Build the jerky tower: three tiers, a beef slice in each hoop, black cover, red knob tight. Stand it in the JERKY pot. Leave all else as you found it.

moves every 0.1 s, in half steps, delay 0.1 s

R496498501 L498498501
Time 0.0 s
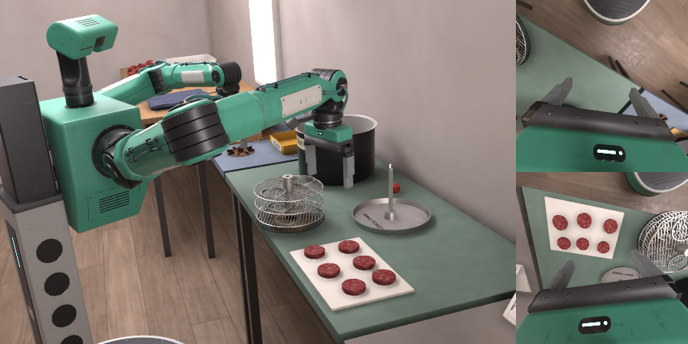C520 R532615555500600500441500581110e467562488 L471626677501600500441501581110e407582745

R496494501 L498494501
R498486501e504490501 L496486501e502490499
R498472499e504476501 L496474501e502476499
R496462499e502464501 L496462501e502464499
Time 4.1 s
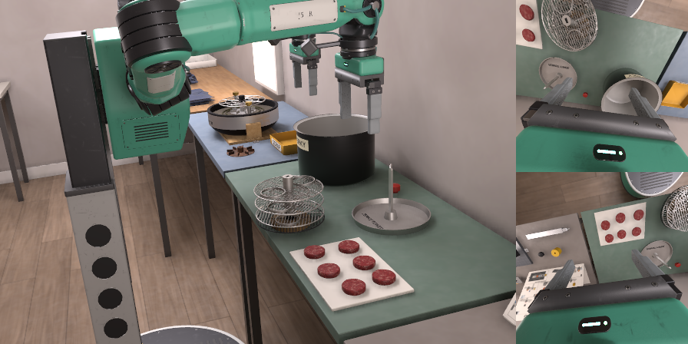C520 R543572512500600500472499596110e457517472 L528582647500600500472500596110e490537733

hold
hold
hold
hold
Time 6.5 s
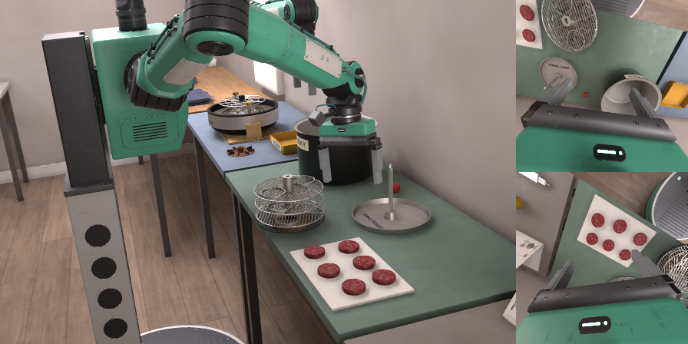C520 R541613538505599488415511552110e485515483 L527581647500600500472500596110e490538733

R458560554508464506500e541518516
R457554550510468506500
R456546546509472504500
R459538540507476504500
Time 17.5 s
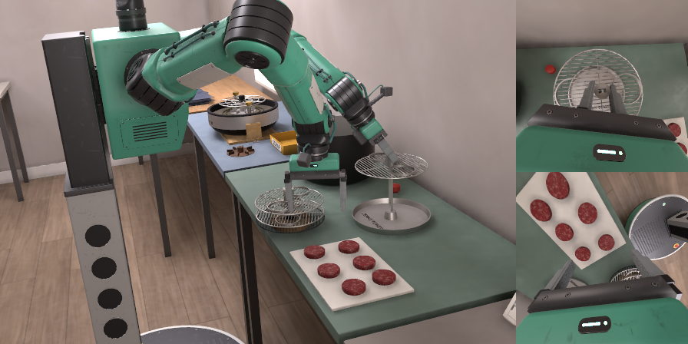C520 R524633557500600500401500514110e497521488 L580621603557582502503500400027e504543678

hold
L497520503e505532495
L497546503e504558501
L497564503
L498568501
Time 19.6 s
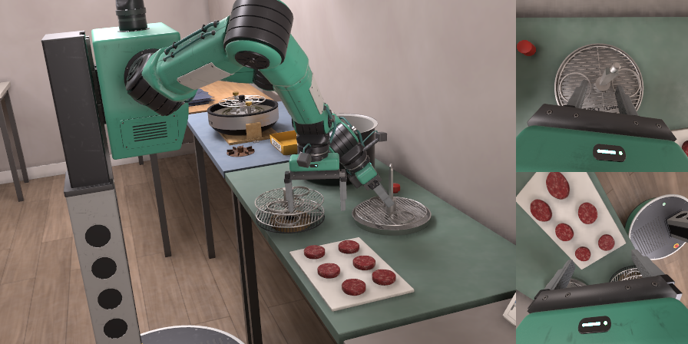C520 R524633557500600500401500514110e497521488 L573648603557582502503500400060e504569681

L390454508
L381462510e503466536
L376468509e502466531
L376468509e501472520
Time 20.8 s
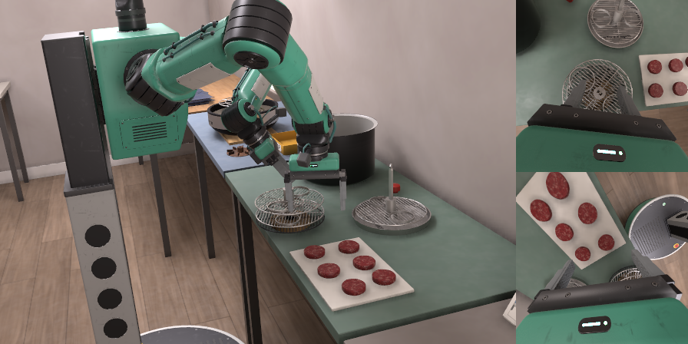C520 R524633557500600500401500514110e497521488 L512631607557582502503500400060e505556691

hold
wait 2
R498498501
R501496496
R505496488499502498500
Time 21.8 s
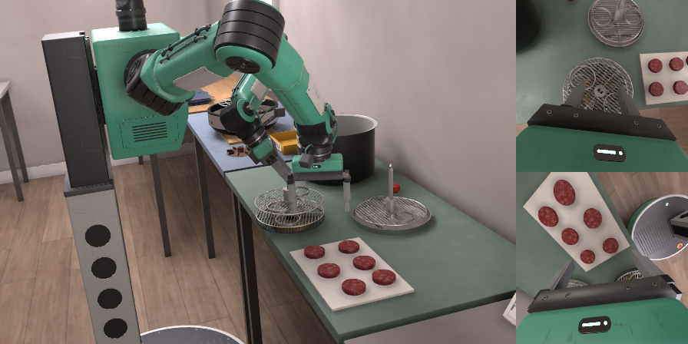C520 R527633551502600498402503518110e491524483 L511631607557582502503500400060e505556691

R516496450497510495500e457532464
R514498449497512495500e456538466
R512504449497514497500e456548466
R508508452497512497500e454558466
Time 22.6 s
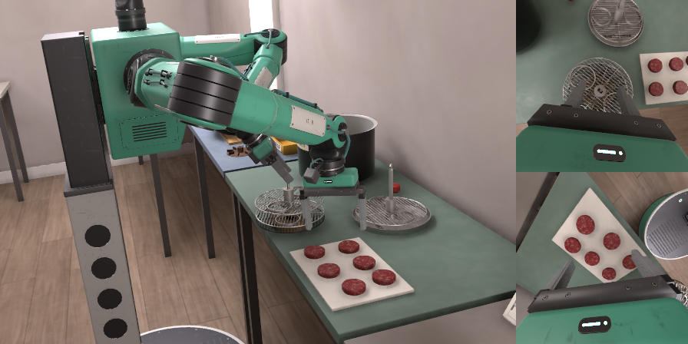C520 R533637533506600496406507533110e473548469 L511631607557582502503500400060e505556691

R504532507503502503500e483606496
R505536519503498503500e498606507
R510532532503496503500e508600514
R512530545503494503500e516598523
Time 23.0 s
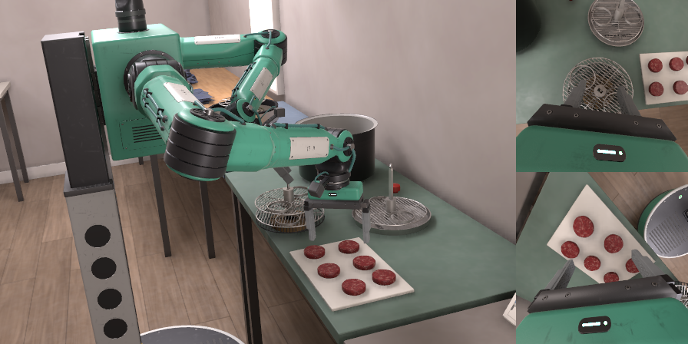C520 R534644535503600498406504533110e472568470 L512630607557582502503500400060e505556692

R514526552503490503500e526590530
R517520558503488503500e534576535
R518514560502488501500e539564537
R516510560501488502500e539558537 L496498501
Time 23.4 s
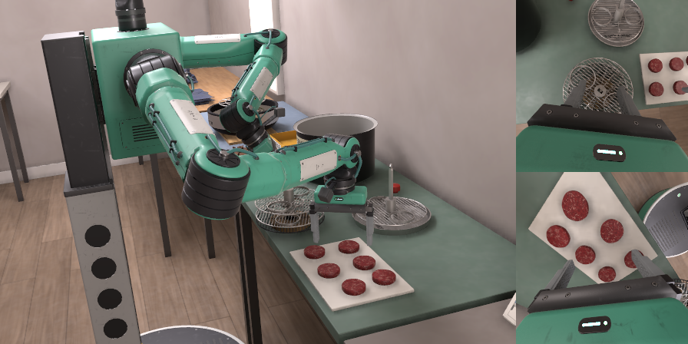C520 R538649546501600501404500526110e478585476 L512631607557582502503500400060e505556691

R515506556500488500500e539550539
R514502552500488500500e536540536
R512498545500488500500e533528533
R510498537498492501500e528522528
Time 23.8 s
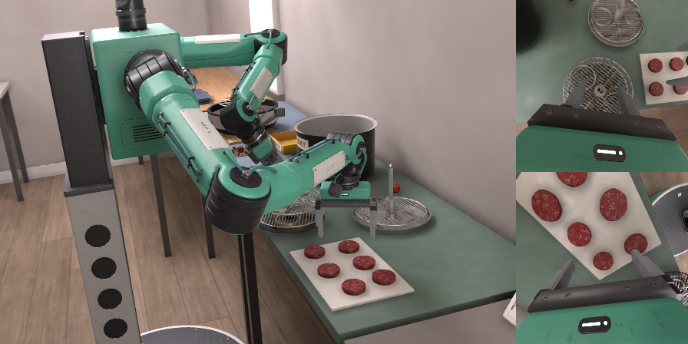C520 R541651557500600501402500517110e486593484 L511631607557582502503500400060e505556691

R507498525498494499500
R502498516
R500496508500498500500
hold
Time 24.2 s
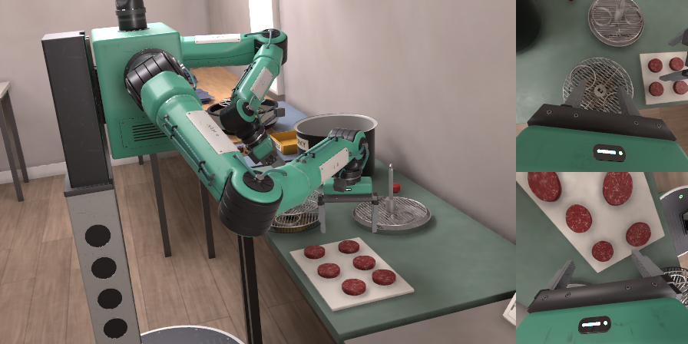C520 R543651562500600500401500514110e489596487 L511631607557582502503500400060e505556691

hold
R497514505502500499460
R498530509501500498460
R498536509499500498460
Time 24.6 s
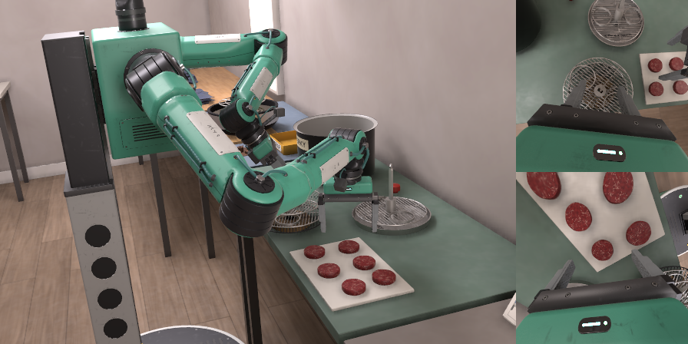C520 R543653563500600500401500513098e488597487 L511631607557582502503500400060e505556691

R500530506500500500475
R497516505500500500500
R497504503
hold
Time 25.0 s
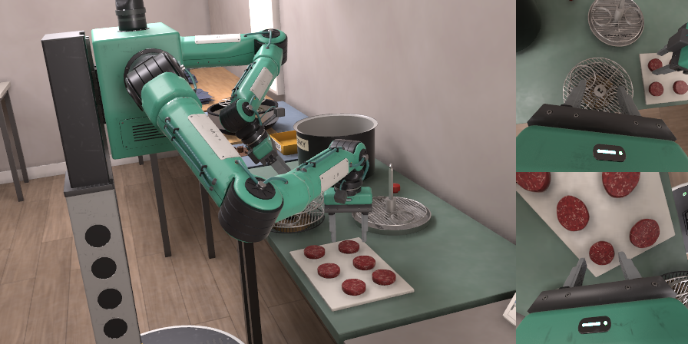C520 R543658564500600500401500513062e488599489 L511631607557582502503500400060e505556691

hold
hold
R498500501
R498504501
R498508501
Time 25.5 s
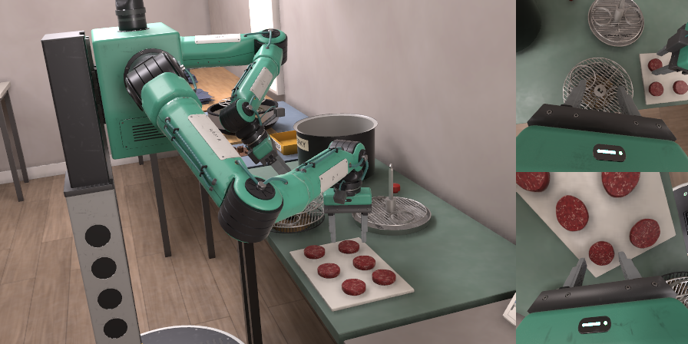C520 R543659564500600500401500513062e488599489 L511631607557582502503500400060e505556691

R498508501
R498508501
R498508501
R498510501
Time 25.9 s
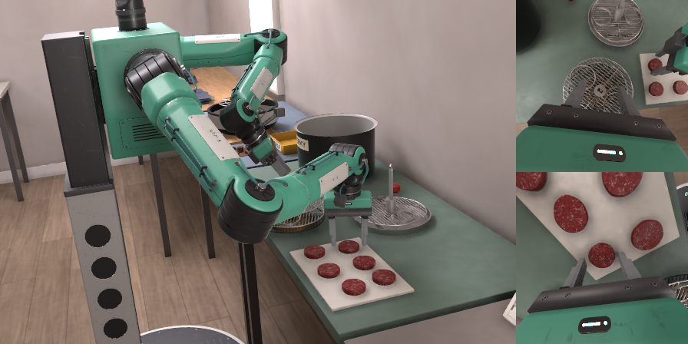C520 R543661564500600500401500513062e488600489 L511631607557582502503500400060e505556691

R498510501
R496508501
R496508501
R498508501
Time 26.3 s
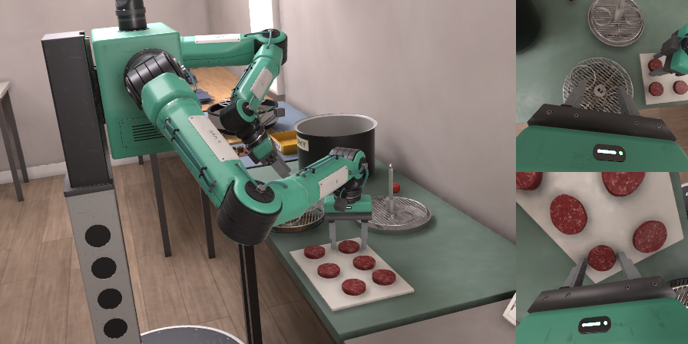C520 R543664563500600500401500513062e487601489 L511631607557582502503500400060e505556691

R498498501
hold
hold
hold
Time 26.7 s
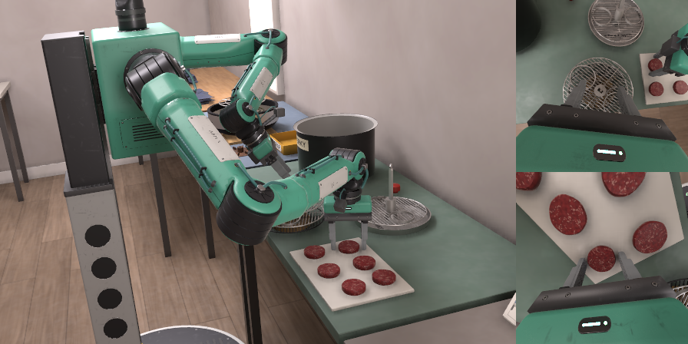C520 R543664563500600500401500513062e487601489 L511631607557582502503500400060e505556691

hold
hold
R498498501500500500478
hold
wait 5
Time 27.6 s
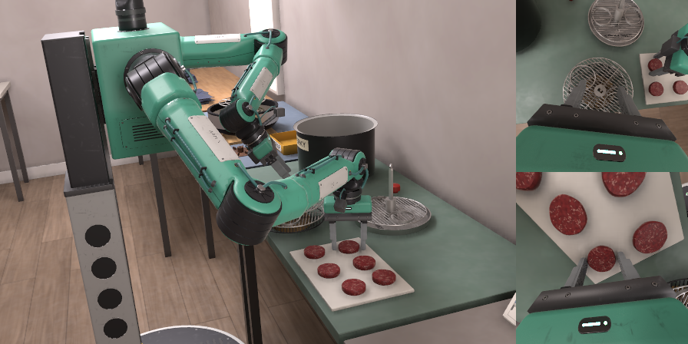C520 R543664563500600500401500513050e487601489 L511631607557582502503500400060e505556691

hold
R499496502
R503476503
R509452510
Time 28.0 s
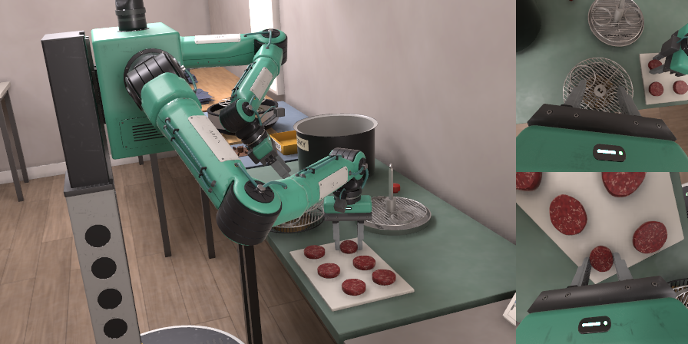C520 R543663563500600500401500513042e488600489 L511631607557582502503500400060e505556691

R539442531504500499500
R575448557510500499500
R600454575514500498500
R607460580514500498500
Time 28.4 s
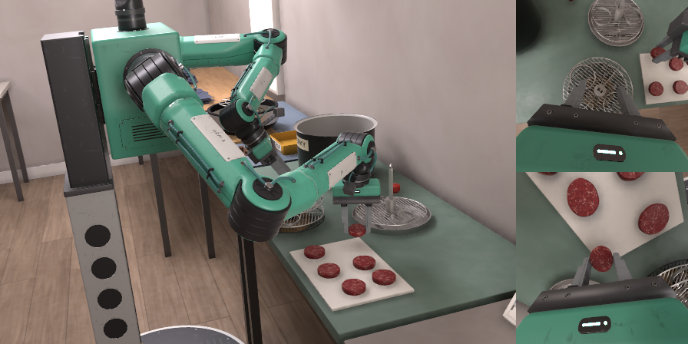C520 R554652571500600505401500513042e498603499 L511631607557582502503500400060e505556691

R603462579514500496500
R598464576514500496500
R577470558510500497500
R554478542506500498500
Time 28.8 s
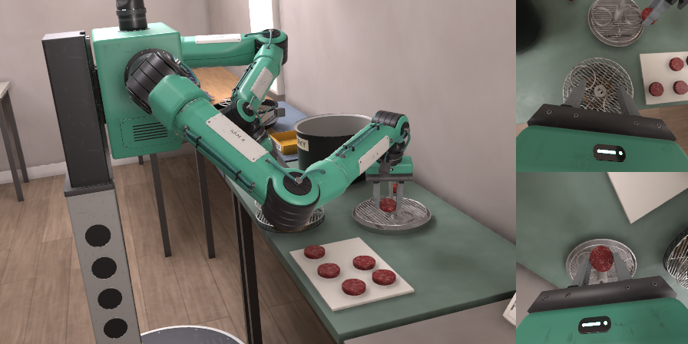C520 R576645588501599515401499513042e511605516 L511631607557582502503500400060e505556691

R528488522503500497500
R508494508
hold
hold
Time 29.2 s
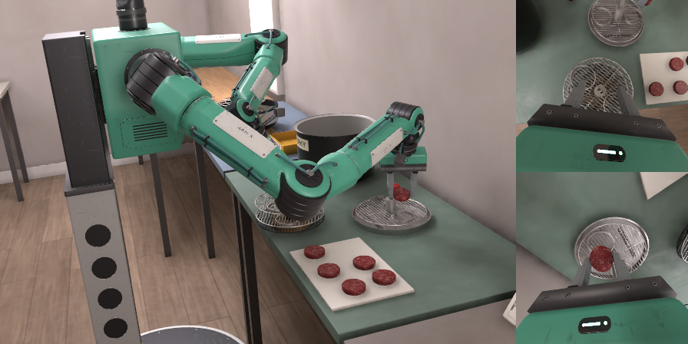C520 R582643592502599517401500513042e513605519 L511631607557582502503500400060e505556691

hold
R499514502
R499532504
R499544504
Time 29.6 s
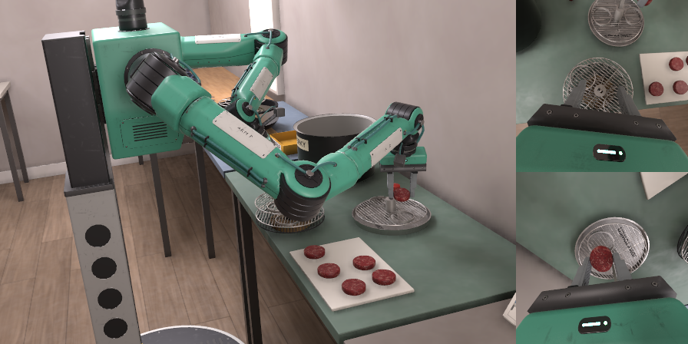C520 R582645592502599517401500513042e513606520 L511631607557582502503500400060e505556691

R499546502
R499540504
R499530504
R499516502
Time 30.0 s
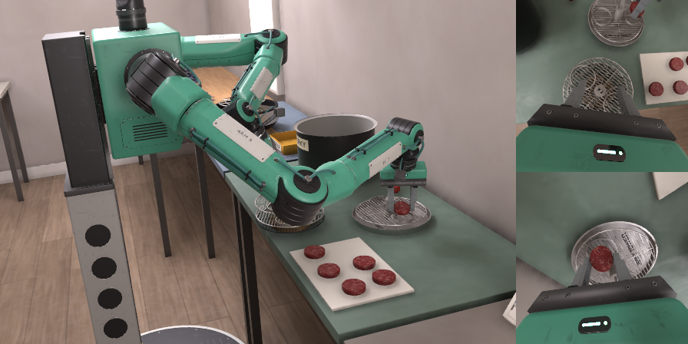C520 R582655592502599517401500513042e512609521 L511631607557582502503500400060e505556691

R496506501500500500516
hold
hold
hold
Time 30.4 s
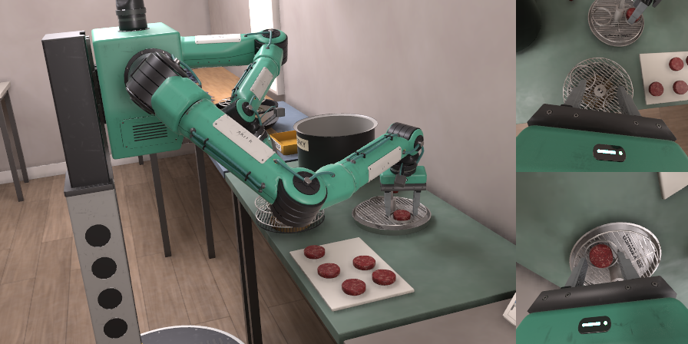C520 R582656592502598517401500513058e511609521 L511631607557582502503500400060e505556691

R498494499500500500504
R495474495
R487456483498500501500
R465466451494500500500
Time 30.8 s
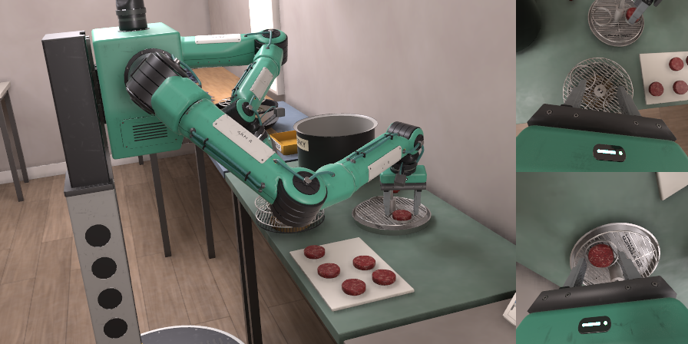C520 R582653591502599517401500513062e511608519 L511631607557582502503500400060e505556691

R440490419492500500500
R426506397490500503500
R424512392490500503500
R425516393488500503500
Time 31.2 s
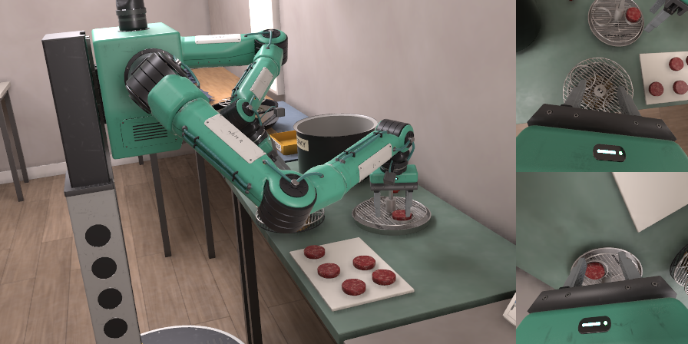C520 R570652574502599511401500513062e500604501 L511631607557582502503500400060e505556691

R425516393488500501500
R429520401490500501500
R435524407490500503500
R449522431492500502500
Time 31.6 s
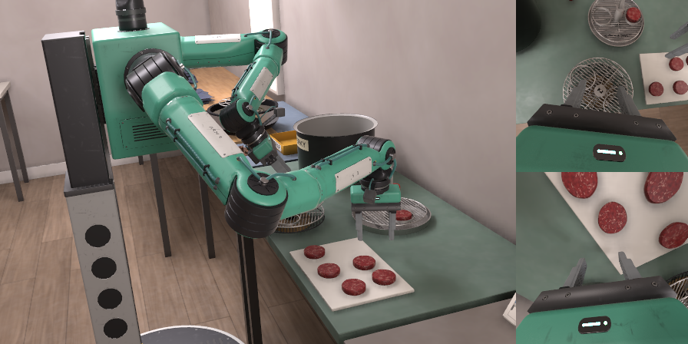C520 R555656552501600503401501513062e486593484 L511631607557582502503500400060e505556691

R465514453494500502500
R482506478
hold
hold
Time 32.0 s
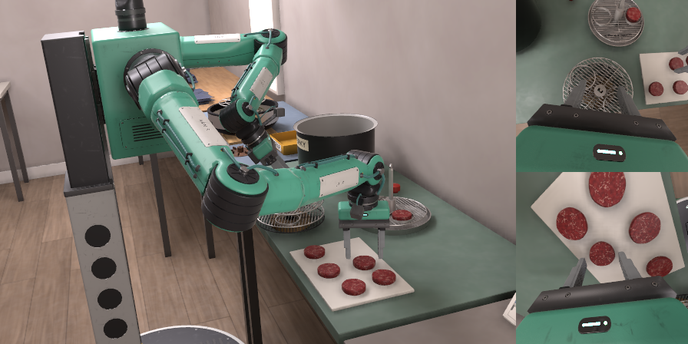C520 R549659543500600500401500513062e482589480 L511631607557582502503500400060e505556691

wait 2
R498500501
R498504501
R498508501
R496510501
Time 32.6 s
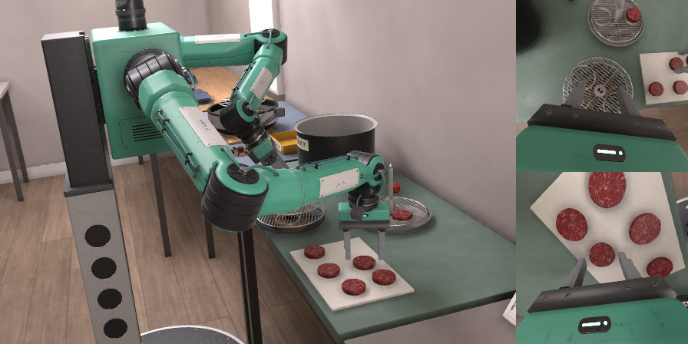C520 R549660543500600500401500513062e482589480 L511631607557582502503500400060e505556691

R496508501
R498508499
R498508499
R498508501
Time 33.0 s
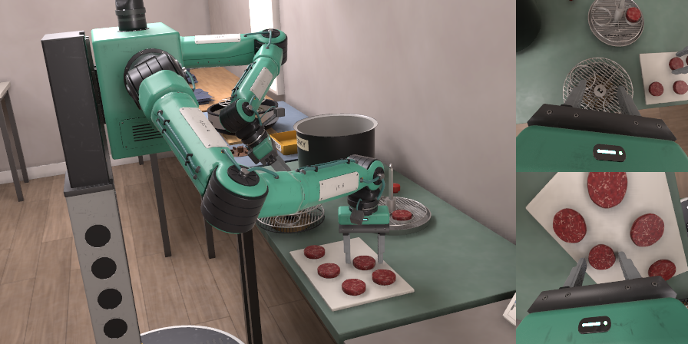C520 R549663543500600500401500513062e482590480 L511631607557582502503500400060e505556691

R496508501
R496508501
R498498501
hold
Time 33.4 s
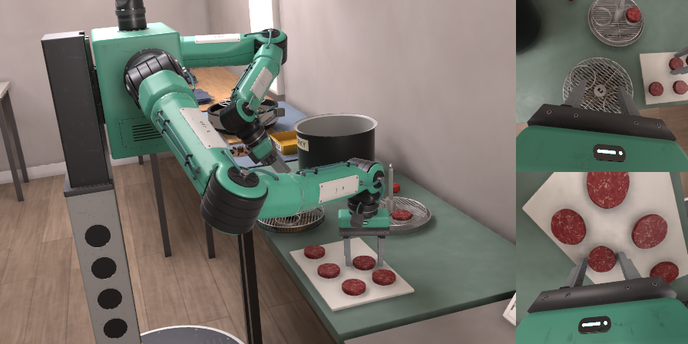C520 R549664543500600500401500513062e482591480 L511631607557582502503500400060e505556691

hold
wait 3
R496498501500500500478
hold
hold
